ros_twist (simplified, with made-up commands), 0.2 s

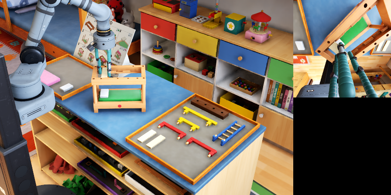R 449 -78 202, 0 0 -100, 71 -70 0, 43. Base. Camera -576 -1314 1106, 61 57 -55, 69 -73 1

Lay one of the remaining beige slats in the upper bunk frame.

twist: {linear: {x: 0.000, y: -0.001, z: -0.022}, angular: {x: 0.00, y: 0.00, z: 0.00}}
gripper: {position: 0.034}
cmd_vel: {linear: {x: 0.000, y: 0.000}, angular: {z: 0.00}}
